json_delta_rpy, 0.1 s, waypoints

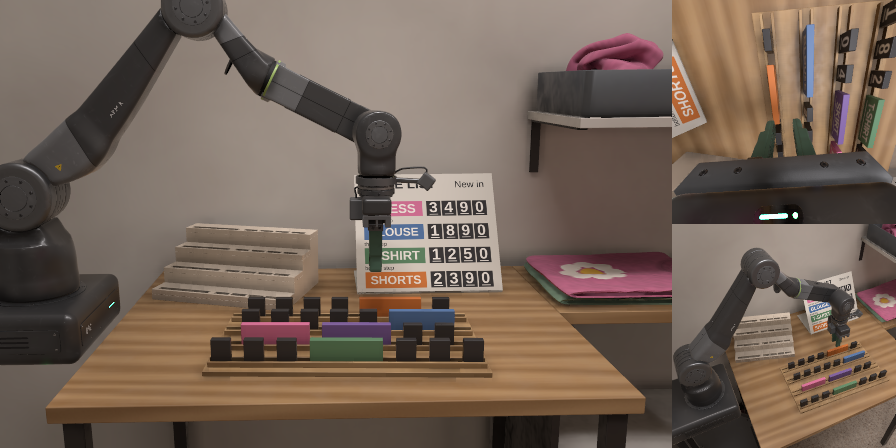R 666 -38 920, -1 0 -100, -5 -100 0, 24. Base. Camera 572 -1167 1225, 2 98 -20, 100 -3 -1

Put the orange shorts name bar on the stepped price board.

{"arm": {"position": {"x": 25.0, "y": 18.6, "z": -46.3}, "rotation": {"roll": 0.0, "pitch": -0.5, "yaw": -0.5}}, "base": {"forward": 0.2, "left": -0.3, "turn_left": -0.1}}
